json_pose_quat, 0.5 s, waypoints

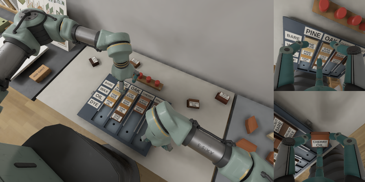R 371 -152 74, 0 -4 -100, -96 -28 1, 45, tips 0 -33 146, 31 19 147, -19 12 144. L 492 101 88, 0 0 -100, 83 -56 0, 67, tips 0 42 146, 35 -21 146, -36 -20 146. Base. Camera 253 -149 655, 37 28 -88, 58 -81 -2
{"right": {"position": [0.371, -0.152, 0.074], "rotation": [0.017, 0.801, -0.599, 0.015], "gripper": 0.045, "thumb": [0.000, -0.033, 0.146], "index": [0.031, 0.019, 0.147], "middle": [-0.019, 0.012, 0.144]}, "left": {"position": [0.492, 0.101, 0.088], "rotation": [0.001, -0.882, -0.471, 0.002], "gripper": 0.067, "thumb": [0.000, 0.042, 0.146], "index": [0.035, -0.021, 0.146], "middle": [-0.036, -0.020, 0.146]}, "base": [0.000, 0.000, 0.000]}

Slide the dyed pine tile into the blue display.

{"right": {"position": [0.315, -0.038, 0.063], "rotation": [0.033, 0.975, -0.222, 0.010], "gripper": 0.030, "thumb": [0.000, -0.021, 0.142], "index": [0.018, 0.005, 0.141], "middle": [-0.014, 0.009, 0.142]}, "left": {"position": [0.608, 0.153, 0.087], "rotation": [-0.001, -0.788, -0.616, -0.001], "thumb": [0.000, 0.042, 0.147], "middle": [-0.035, -0.021, 0.146]}}
